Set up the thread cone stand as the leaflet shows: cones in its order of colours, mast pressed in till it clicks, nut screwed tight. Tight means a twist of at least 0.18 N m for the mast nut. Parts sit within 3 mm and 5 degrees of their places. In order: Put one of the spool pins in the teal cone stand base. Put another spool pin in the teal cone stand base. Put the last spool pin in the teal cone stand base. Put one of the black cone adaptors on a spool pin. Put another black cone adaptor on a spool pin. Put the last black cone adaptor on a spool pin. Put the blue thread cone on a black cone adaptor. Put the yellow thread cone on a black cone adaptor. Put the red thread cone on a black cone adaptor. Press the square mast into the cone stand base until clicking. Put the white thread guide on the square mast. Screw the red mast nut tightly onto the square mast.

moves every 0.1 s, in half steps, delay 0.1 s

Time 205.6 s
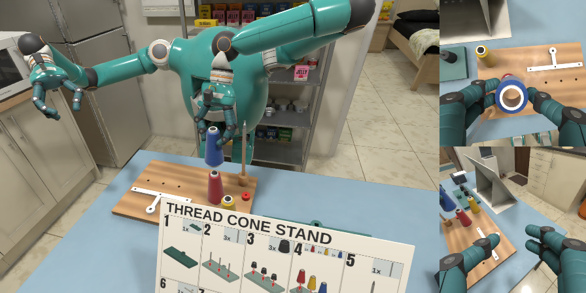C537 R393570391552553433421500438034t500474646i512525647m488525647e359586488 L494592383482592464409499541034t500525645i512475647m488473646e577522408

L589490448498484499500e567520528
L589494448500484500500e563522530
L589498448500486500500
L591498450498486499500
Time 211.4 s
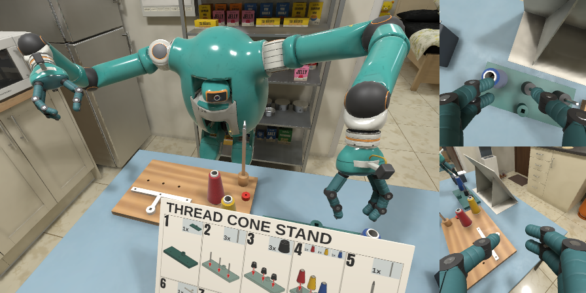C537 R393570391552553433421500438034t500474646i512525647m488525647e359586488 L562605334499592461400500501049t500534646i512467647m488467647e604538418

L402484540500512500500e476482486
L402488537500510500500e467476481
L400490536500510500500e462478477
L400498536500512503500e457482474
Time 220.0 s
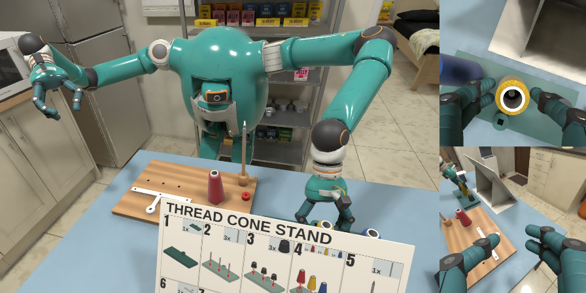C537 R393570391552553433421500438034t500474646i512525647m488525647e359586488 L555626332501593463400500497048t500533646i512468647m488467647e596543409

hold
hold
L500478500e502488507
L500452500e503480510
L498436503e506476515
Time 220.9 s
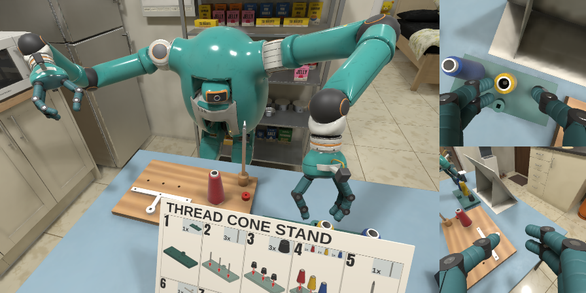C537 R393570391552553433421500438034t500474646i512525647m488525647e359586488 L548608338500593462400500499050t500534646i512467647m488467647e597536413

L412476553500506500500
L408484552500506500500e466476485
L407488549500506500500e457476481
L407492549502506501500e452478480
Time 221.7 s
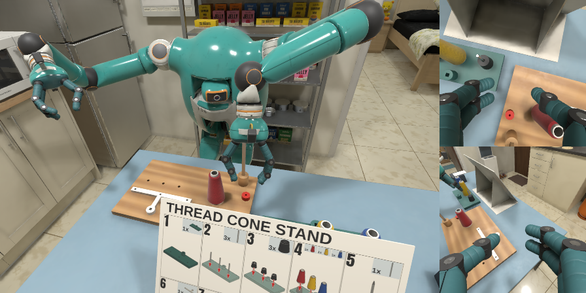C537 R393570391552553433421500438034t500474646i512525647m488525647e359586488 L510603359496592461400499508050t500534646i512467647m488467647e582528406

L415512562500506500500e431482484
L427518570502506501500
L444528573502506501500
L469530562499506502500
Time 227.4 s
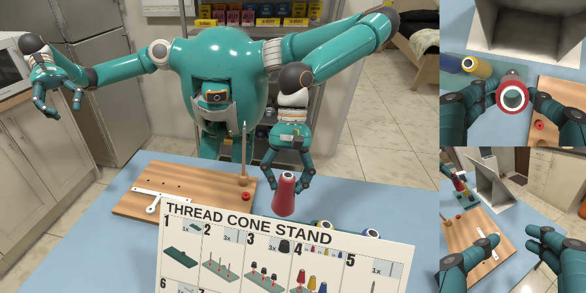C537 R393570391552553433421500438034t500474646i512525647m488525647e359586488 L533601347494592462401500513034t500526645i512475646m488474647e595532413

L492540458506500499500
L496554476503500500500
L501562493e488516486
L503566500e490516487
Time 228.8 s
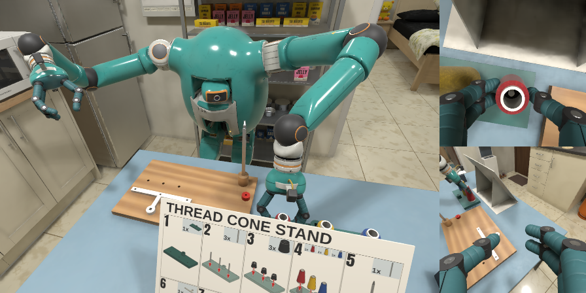C537 R393570391552553433421500438034t500474646i512525647m488525647e359586488 L532626338495594466401499513034t500526645i512475646m488474647e586540403

L500502500t500493498i500505499m500506498
Lt500498500i500502500m500502500
Lt500501500i500499500m500499500
Lt500502500i500498500m500498500
Lt500503500i500497500m500497500
Lt500504500i500496500m500496500
Lt500506500i500494500m500494500
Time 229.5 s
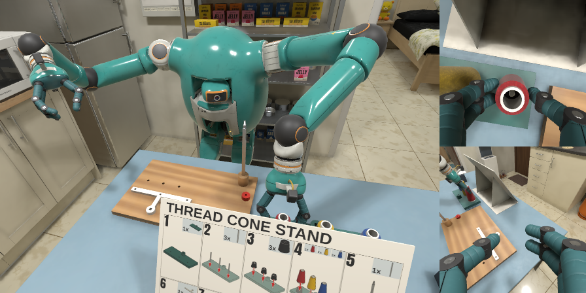C537 R393570391552553433421500438034t500474646i512525647m488525647e359586488 L532626338495594466401499513040t500529646i512473647m488471647e586540403

Lm500496500
Lm500498500
hold
hold
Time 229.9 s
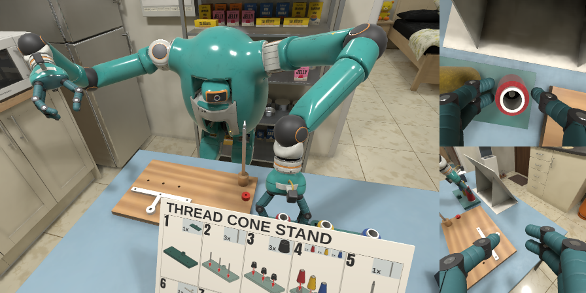C537 R393570391552553433421500438034t500474646i512525647m488525647e359586488 L532626338495594466401499513050t500534646i512467647m488467647e586540403

hold
L500476500
L499450502
L495436506497496498500
L488434516492488494500t500496500i500504500m500504500
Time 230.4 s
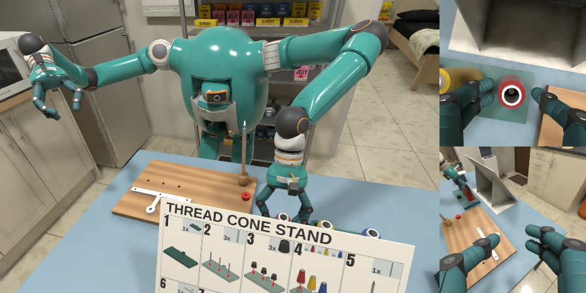C537 R393570391552553433421500438034t500474646i512525647m488525647e359586488 L532619338495594465401500513050t500534646i512467647m488467647e587539404

L464446535482474488500t500488500i500512500m500512500
L444460555474460482500t500488500i500512500m500512500
L428472568467452477500t500497499i500503499m500503499
L422480573463448476500t500499500i500501500m500501500
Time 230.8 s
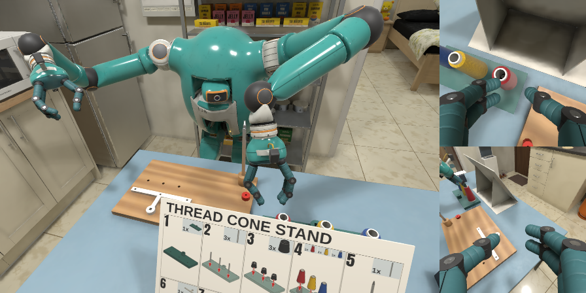C537 R393570391552553433421500438034t500474646i512525647m488525647e359586488 L524608347514587453401511489030t500524646i512477647m488477647e581531405

L419486576461446475500t500498500i500502500m500502500
L419490579461446475500t500493499i500505499m500505499
L422494581461446475500t500491497i500507498m500507498e307508505
L429496586463444476500t500499500i500501500m500501500e307514531
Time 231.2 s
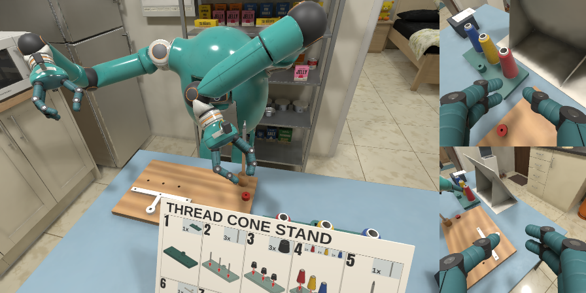C537 R393570391552553433421500439034t500474646i512525647m488525647e359586488 L507605364550565443417519448024t500521645i512480646m488479646e547527399

L438496591463444476500t500499500i500501500m500501500e317510559
L450496595461446475500t500504502i500498501m500499501e331516578
L471492597461448475500t500502501e363518583
L498492596465448477500e397518574
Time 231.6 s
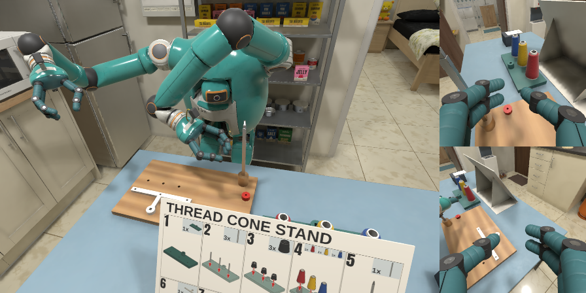C537 R393569391552553433421500438034t500474646i512525647m488525647e359586488 L496603384582537456449512415022t500520645i512481646m488481646e507530410

L523494574472462483500e447508545
L535494546485480490500e489494514
L531498522495490496500e506490499
hold
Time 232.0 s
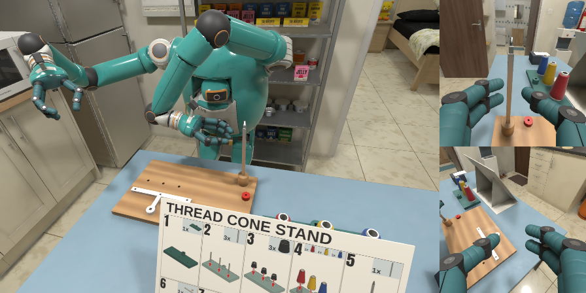C537 R393570391552553433421500438034t500474646i512525647m488525647e359586488 L501601398593521471470500404023t500521645i512480646m488480646e494531421

hold
L500500500
hold
hold
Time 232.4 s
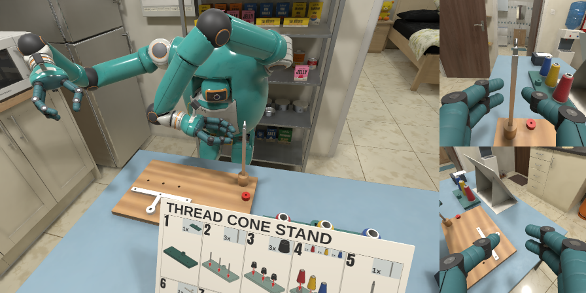C537 R393570391552553433421500438034t500474646i512525647m488525647e359586489 L502601399594521472472500404023t500521645i512480646m488480646e494531421

L508502496
L523506490
L532508489
L534506489
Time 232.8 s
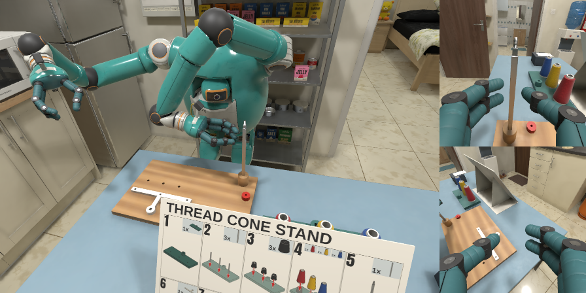C537 R393570391552553433421500438034t500474646i512525647m488525647e359586489 L506602397594521472472500404023t500521645i512480646m488480646e497530419

L530506491
L525506491
L517504495
hold
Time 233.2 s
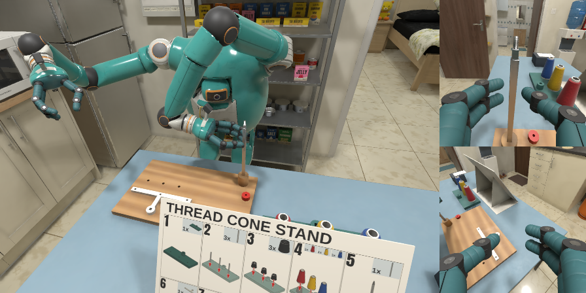C537 R393570391552553433421500438034t500474646i512525647m488525647e359586489 L512603395594521472472501404023t500521645i512480646m488480646e499529417

hold
Lt500499500i500501500m500501500
Lt500495500i500504500m500504500
hold
Lt500495500i500504500m500504500
Lt500495500i500504500m500504500
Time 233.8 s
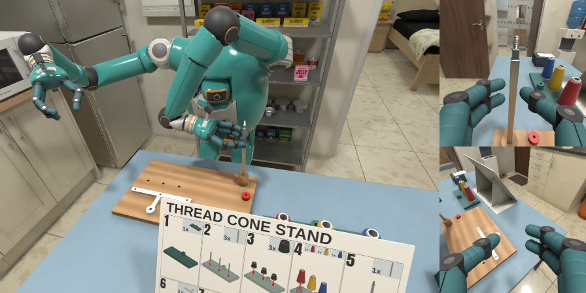C537 R393570391552553433421500438034t500474646i512525647m488525647e359585489 L512603395594521472472501404017t500517645i512483646m488483646e499529417

Lt500495500i500504500m500504500
Lt500495500i500504500m500504500
Lt500495500i500504500m500504500
Lt500499500i500501500m500501500
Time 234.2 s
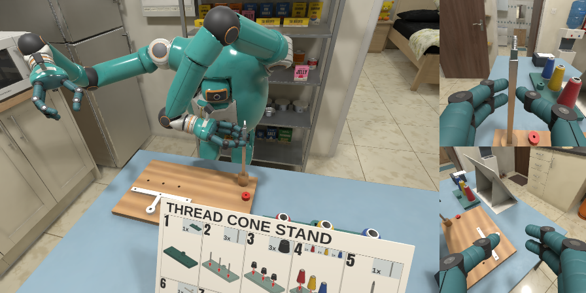C537 R393570391552553433421500438034t500474646i512525647m488525647e359585489 L512603395594521472472501404007t500511646i512487647m488487647e499529417

Lt500490495i500508497m500508497
Lt500481489i500515493m500515493
Lt500476486i500519491m500519491
hold
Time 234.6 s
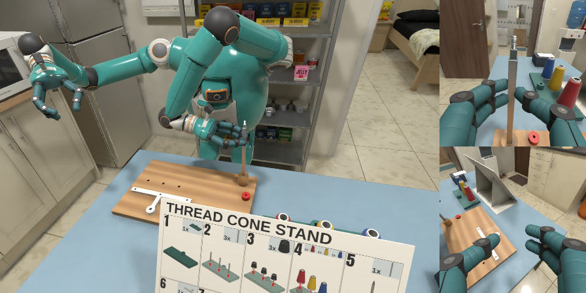C537 R393570391552553433421500438034t500474646i512525647m488525647e359586489 L512603395594521472472501404004t500509644i512488646m488488646e499529417

Lm500519491
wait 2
L500480500
L500460500
L500448500
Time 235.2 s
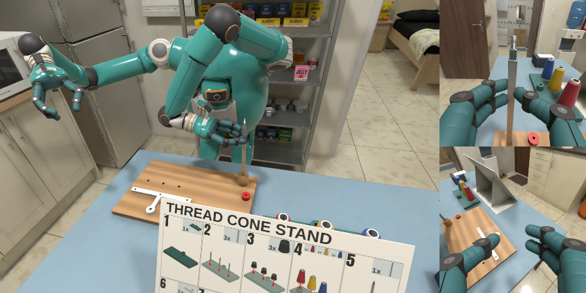C537 R393570391552553433421500438034t500474646i512525647m488525647e359586489 L512600395594521472472501404004t500509644i512488646m488488646e500528417

L502448497
L518452481
L535458462500498500500
L553468443500496500500
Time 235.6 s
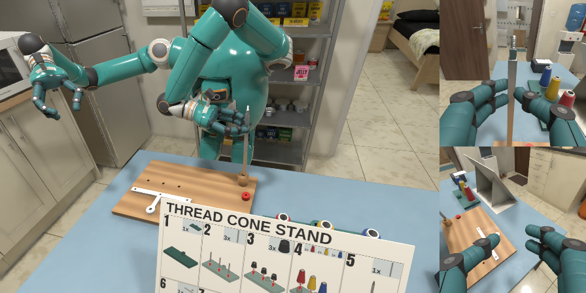C537 R393570391552553433421500438034t500474646i512525647m488525647e359586489 L516589391594522473472501404004t500509644i512488646m488488646e507518418

L564478429500496500500
L571488424500496500500
L574494423500496500500
L574500426500496500500
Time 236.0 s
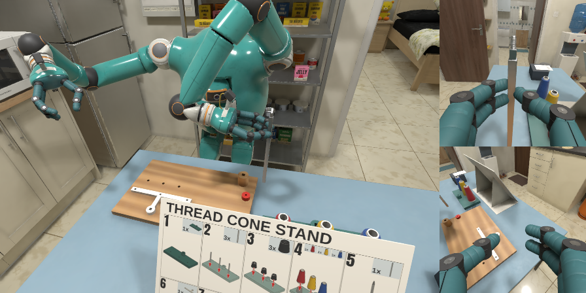C537 R393570391552553433421500438034t500474646i512525647m488525647e359586489 L529585377595522476475501403004t500509644i512488646m488488646e517517413

L574504426500496500500
L571510426e555522467
L571516426500498500500e561532462
L570524428500496500500e555540462
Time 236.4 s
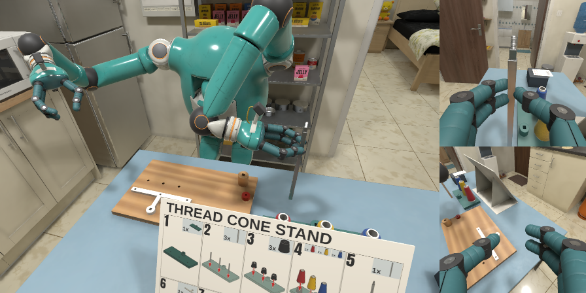C537 R393570391552553433421500439034t500474646i512525647m488525647e359586488 L547588359595522480479501402004t500509644i512488646m488488646e532522404

L564524433e548538469
L549530447498498499500e534540473
L533522462
L515514481500500500500
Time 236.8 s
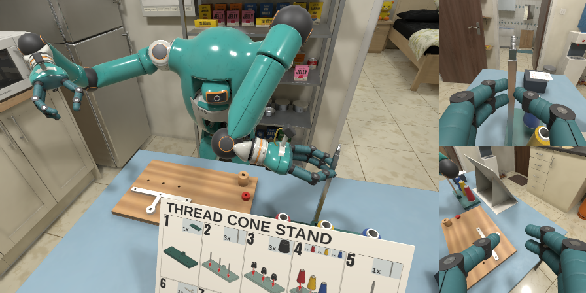C537 R393570391552553433421500439034t500474646i512525647m488525647e359586488 L557593348596522482481501402004t500509644i512488646m488488646e539528399

L504504495
Lt500479488i500519491m500520491
hold
hold
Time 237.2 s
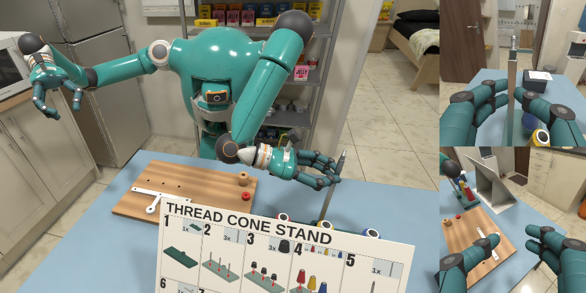C537 R393570391552553433421500438034t500474646i512525647m488525647e359586488 L559594347596522482481501402004t500509644i512488646m488488646e540531398

L498504503
L497506508e511504496
L497508508e516510492
L499508504e514510496
